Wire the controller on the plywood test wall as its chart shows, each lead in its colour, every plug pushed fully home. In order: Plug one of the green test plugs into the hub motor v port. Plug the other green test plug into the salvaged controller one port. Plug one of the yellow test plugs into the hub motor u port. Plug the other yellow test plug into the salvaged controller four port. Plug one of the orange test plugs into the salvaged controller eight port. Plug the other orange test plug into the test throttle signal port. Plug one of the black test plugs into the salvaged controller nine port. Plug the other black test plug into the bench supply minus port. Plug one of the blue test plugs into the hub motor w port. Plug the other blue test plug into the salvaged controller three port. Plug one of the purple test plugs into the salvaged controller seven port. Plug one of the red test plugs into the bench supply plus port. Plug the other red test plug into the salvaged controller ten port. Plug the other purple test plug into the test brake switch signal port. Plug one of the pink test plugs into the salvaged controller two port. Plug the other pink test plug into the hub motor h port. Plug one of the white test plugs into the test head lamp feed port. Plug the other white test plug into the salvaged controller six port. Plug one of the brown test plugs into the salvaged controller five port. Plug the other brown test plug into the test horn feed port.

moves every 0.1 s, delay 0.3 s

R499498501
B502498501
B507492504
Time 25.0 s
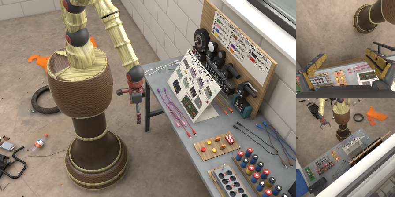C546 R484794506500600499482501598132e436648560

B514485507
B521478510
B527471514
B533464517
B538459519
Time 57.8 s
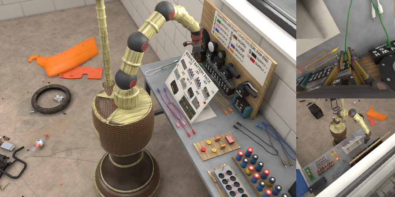C546 R591837670516599500504499600013e520706612

R511535505500481500500
R504542501501489499500
R500537499501495499500
R499526498501498499500
R500516499
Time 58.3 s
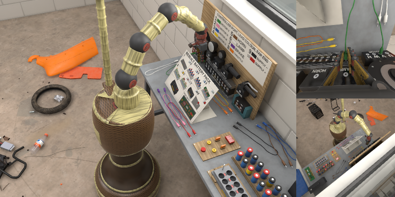C546 R599841674515599505466500594013e524709613

R501507499
hold
hold
hold
R503498501
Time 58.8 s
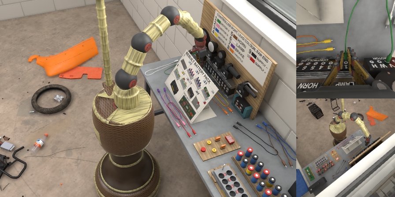C546 R599852674516599506463500593013e528715616

R506499502
R508499502
R507499501
R507498502
R509497503
R512497504
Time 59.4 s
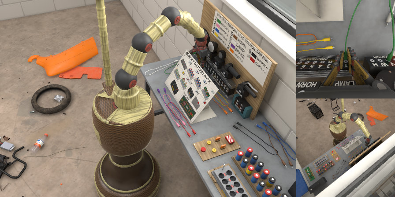C546 R602852675516599506463500593013e530717617

R513496505
R512496504
R508496503
R503496501
R499496499
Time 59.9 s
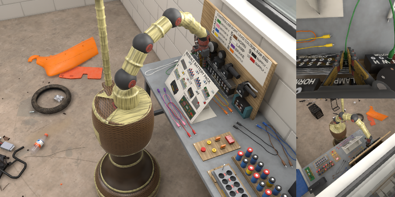C546 R604852676514599505463500593013e532720618

R498497499
hold
hold
R498497498500500499510
hold
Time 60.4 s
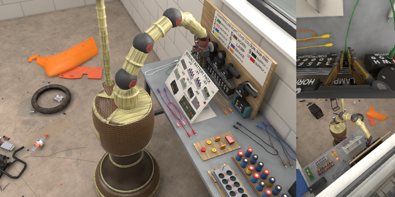C546 R604852676516599506463500593013e531719617

hold
hold
hold
R499497499
hold
